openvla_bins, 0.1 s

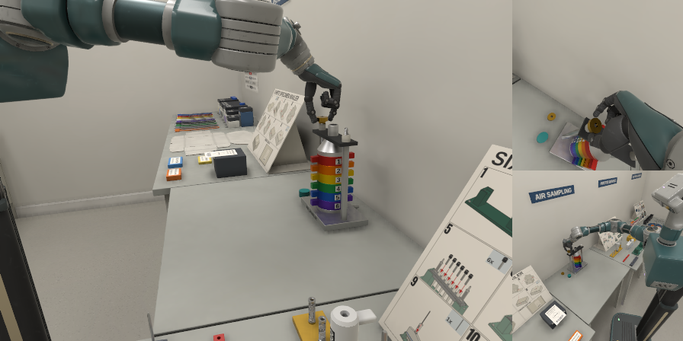R 173 -139 866, 5 95 31, 98 -11 16, 19, tips 12 23 125, 21 70 125, 6 45 69, -10 42 62, -22 41 56. Base. Camera 388, -5 -95 -31

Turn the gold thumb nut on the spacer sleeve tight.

128 128 128 128 128 128 21 127 130 128 129 126 128 128 128 128 128 128 128 128 128 128 128 128 128
